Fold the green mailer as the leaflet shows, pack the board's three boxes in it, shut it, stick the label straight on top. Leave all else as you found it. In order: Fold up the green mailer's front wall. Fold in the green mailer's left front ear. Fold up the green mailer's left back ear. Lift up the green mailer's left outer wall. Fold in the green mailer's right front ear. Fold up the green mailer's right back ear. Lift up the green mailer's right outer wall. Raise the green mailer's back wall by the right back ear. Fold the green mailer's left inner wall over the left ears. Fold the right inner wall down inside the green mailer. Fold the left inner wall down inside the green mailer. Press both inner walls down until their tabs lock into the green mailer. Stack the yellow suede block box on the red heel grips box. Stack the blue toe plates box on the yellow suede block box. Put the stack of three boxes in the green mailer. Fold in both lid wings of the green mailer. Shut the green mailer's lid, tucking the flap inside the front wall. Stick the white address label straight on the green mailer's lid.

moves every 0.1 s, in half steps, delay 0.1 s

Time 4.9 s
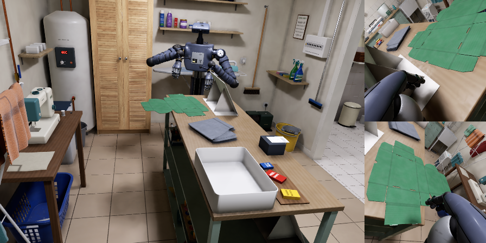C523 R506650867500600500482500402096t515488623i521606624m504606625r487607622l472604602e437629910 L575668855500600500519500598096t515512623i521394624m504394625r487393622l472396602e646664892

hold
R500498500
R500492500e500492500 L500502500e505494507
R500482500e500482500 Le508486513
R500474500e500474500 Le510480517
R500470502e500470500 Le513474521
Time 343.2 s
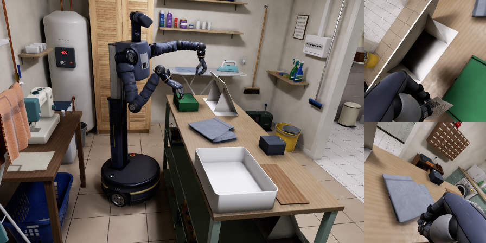C523 R512641680517599496595483475000t515541624i521551626m504549625r488551622l472590609e435663683 L546626805450586504414450507000t515463624i521451625m504452624r488450621l472443609e504579868

B499501571
L499500499 B499501567
B500501563
R499500498 B500501557
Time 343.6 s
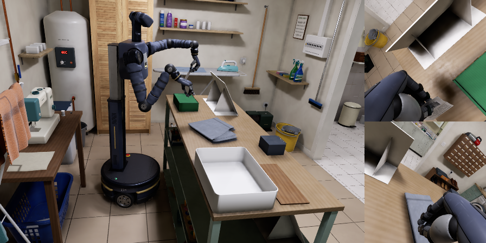C523 R527641703517599499598483496000t515541624i521551626m504549625r488551622l472590609e451663689 L533626832450586493414450489000t515463624i521451625m504452624r488450621l472443609e479579885

L502500499 B500501551
B499501545
B499501540
B499501535
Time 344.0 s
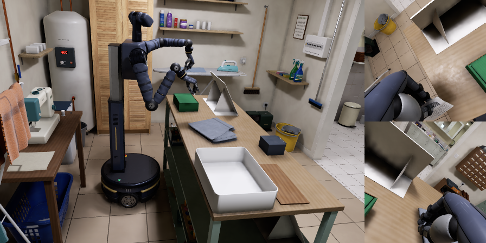C523 R535641720517599502598483510000t515541624i521551626m504549625r488551622l472590609e462663696 L522626849452586486417450476000t515463624i521451625m504452624r488450621l472443609e459579894

R499500498 B500501529
R501500497 L501500497 B500501521
B500501514
L503500496 B499501507
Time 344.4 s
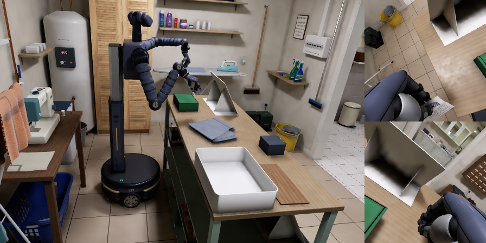C523 R538641730517599503597483518000t515541624i521551626m504549625r488551622l472590609e468663701 L515626858453586482419450470000t515463624i521451625m504452624r488450621l472443609e447579898

R498500496
hold
hold
hold
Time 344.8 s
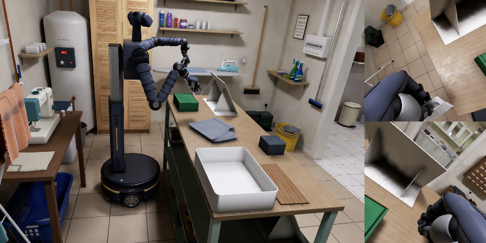C523 R538641731517598504597483519000t515541624i521551626m504549625r488551622l472590609e469663701 L514626858453586482419450469000t515463624i521451625m504452624r488450621l472443609e446579898

B500500500 E498500
E483503
E455509
E420517
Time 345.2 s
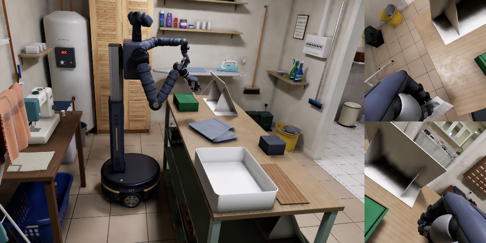C523 R538641731517599504597483519000t515541624i521551626m504549625r488551622l472590609e468663701 L514626858453586482419450469000t515463624i521451625m504452624r488450621l472443609e446579898

E389523
E370528
E364529
E374527
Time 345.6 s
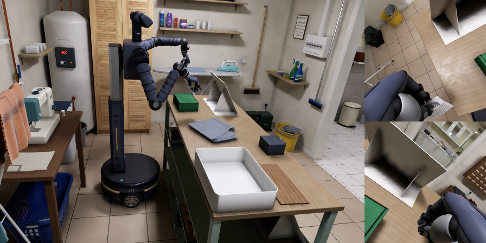C523 R538641731517599504597483519000t515541624i521551626m504549625r488551622l472590609e468663701 L514626858453586482419450469000t515463624i521451625m504452624r488450621l472443609e446579898

E398521
E433514
hold
hold
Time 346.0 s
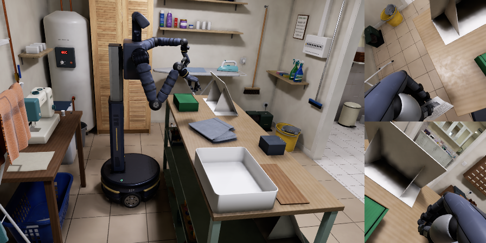C523 R538641731517599504597483519000t515541624i521551626m504549625r488551622l472590609e468663701 L514626858453586482419450469000t515463624i521451625m504452624r488450621l472443609e446579898

hold
hold
hold
hold
R496502507500498498500e496500491 L504502478500502502500
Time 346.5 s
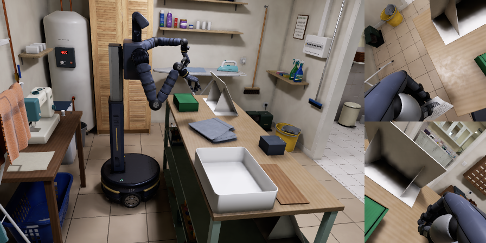C523 R538641731517599504597483519000t515541624i521551626m504549625r488551622l472590609e468663701 L514626858453586482419450469000t515463624i521451625m504452624r488450621l472443609e446579898

R493506517500494498500e491500482 L509506455
R489512524503490496500e484502477 L515510425499504504500
R485516534503486494500e476506485 L519512402499506506500
R481520547504482493500e466510495 L522512388496506507500
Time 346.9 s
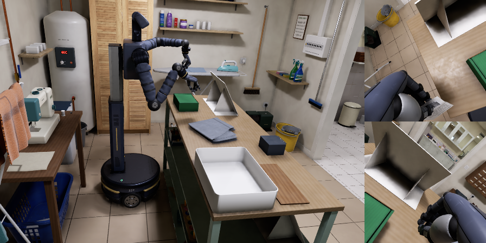C523 R536643735519598505595480524000t515541624i521551626m504549625r488551622l472590609e467663698 L516628847451585482420448471000t515463624i521451625m504452624r488450621l472443609e452578896

R477524557504480493500e460510498 L522512386496506507500
R474526562504478491500e462508486 L522514386496506507500
R474526562504478491500e464506487 L520514386496506507500
R474526560505478493500 L520514386498506508500
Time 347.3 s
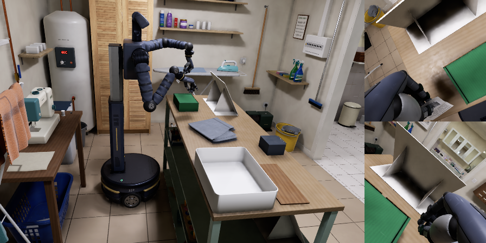C523 R531648748524597511589474538000t515541624i521551626m504549625r488551622l472590609e459665696 L521631822445582483422442476000t515463624i521451625m504452624r488450621l472443609e470577885

R474524558505478493500 L522514386499506506500t500492497m501505497l500501500
R478522551504480493500 L522514386497506505500
R484518542504484493500 L522516388497506506500e560506414
R488512530503490494500 L520532400497506506500e551514416
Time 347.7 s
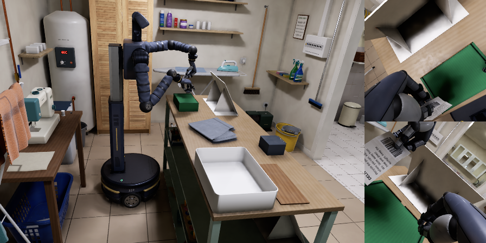C523 R526653760527595517581468550000t515541624i521551626m504549625r488551622l472590609e452667696 L525634797440578485424438481000t515463624i521452625m505452624r488450621l472444609e486579868

R490508518503492496500 L517548416497504504500e538528430
R494504509 L509554453e523532458
R499502506 L503548486500500500500e507522485
L499528504500500500500
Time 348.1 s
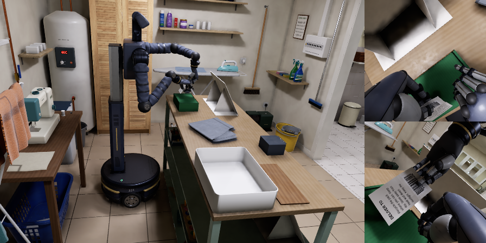C523 R525654763528594520577466553000t515541624i521551626m504549625r488551622l472590609e449667695 L528643782437576486425435483000t515463624i521452625m505452624r488450621l472444609e495584853

L499508504
hold
hold
Lt500491497m500503498l500501500
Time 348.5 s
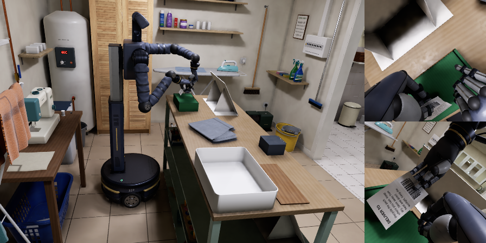C523 R525654764528594520577466553000t515541624i521551626m504549625r488551622l472590609e450667696 L528646783437576486425435484000t515463624i521452625m505452624r488450621l472444609e495585853

hold
hold
L500500502
hold
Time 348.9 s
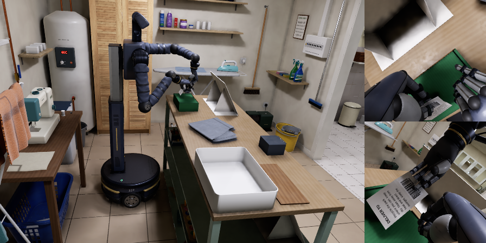C523 R525654764528594520577466553000t515541624i521551626m504549625r488551622l472590609e450667696 L528646783437576486425436484000t515463624i521452625m505452624r488450621l472445609e495585853

hold
L498506500494502499500
L498514500488504498500
L498518500486506497500
L496518499486506497500
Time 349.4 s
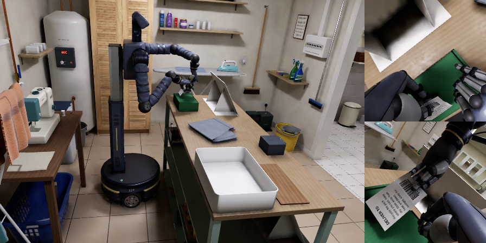C523 R525654764528594520577466553000t515541624i521551626m504549625r488551622l472590609e450667696 L528647783438576484425436487000t515463624i521452625m505452624r488450621l472445609e494587855

L500522500490504498500
L504528501
L508528502
R498500502 L510526500
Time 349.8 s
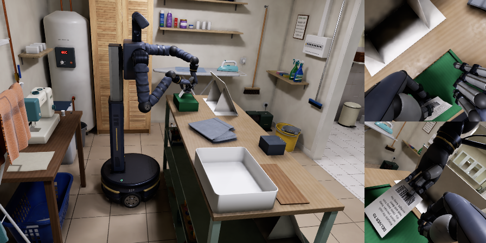C523 R525654764528594520577466553000t515541624i521551626m504549625r488551622l472590609e450667696 L528652783438576480423436494000t515463624i521452625m505452624r488450621l472445609e493591857

R491506513500500502500e505494495 L514528501
R482512529497500504500e511494496 L518530503
R472522550495500507500e517498507 L517534505
R463530566494500509500e520500522 L517534505
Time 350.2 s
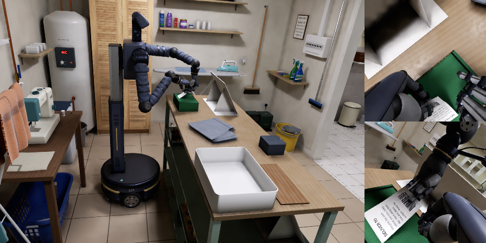C523 R523656767527594519578467553000t515541624i521551626m504549625r488551622l472590609e451667695 L531658783438576480424436494000t515463624i521452625m505452624r488450621l472445609e493594855

R470536571494500511500e532498525 L515532505
R483542566492500511500e543494521 L512528502
R493544546494500509500e539494508 L508524502
R499542524496500507500e518496500 L506518499
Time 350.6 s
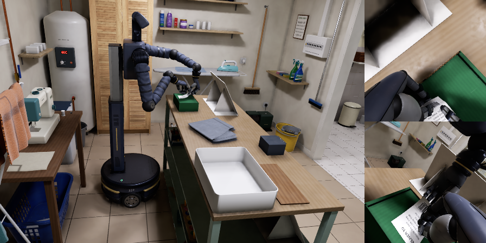C523 R517664781520597513580476555000t515541624i521551626m504549625r488551622l472590609e458666700 L534665784438576480424436494000t515463624i521452625m505452624r488450621l472445609e494598853

R500536508e499500494 L502510498
R500530502 L500502500
R498526500t501507498i499494498
R502524502t503516494i499489496m501496498l501500500
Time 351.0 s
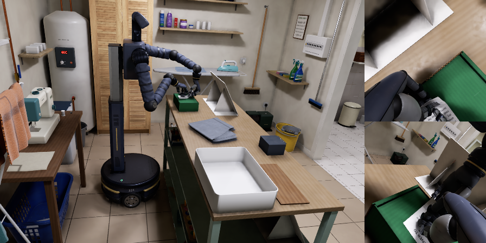C523 R516669784518598513581478555000t514543623i521552626m504550625r488551622l472590609e460666700 L535668784438576480423436494000t515463624i521451625m505452624r488450621l472445609e494599852

Rt504523489i498483492m501493496l501499500 Lt501491498m500503499l500501500
hold
Lt501493498i500504498m500502499
Rl500499500 L504496501t500498499i500502499m500501499
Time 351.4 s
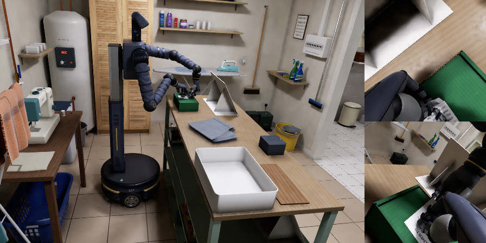C523 R516670784518598513581478555000t514547622i522551626m504549624r488551622l472588609e459666699 L535668784438576480423436494000t515463624i521451625m504452624r488450621l472446609e494600852

L506496501t500501500i500499500m500499500r500499500l500498500
L510496502t500503500i500498500m500498500r500497500l500497500
Rl501499500 L514494503t500504500i500497500m500497500r500496500l500495500
L518494503t500505499i500497499m500496499r500495500l500495500
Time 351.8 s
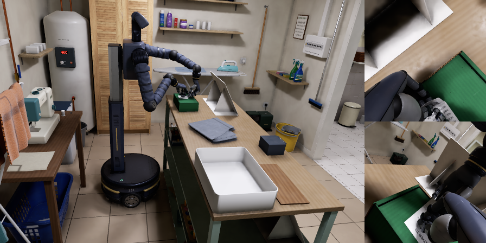C523 R516670784518598513581478555000t514547622i522551625m504549624r488551622l472587610e459666699 L535668784438576480423436494000t515464624i521448625m504449625r488449621l472445609e494599852

L523492507t500512500i500485499m500482501r500486501l500490500
L529492508t500514500i500479499m501479498l500485500
L533490507t500509501i499479498m500484499r500485501
L538492505i499485498l500492500
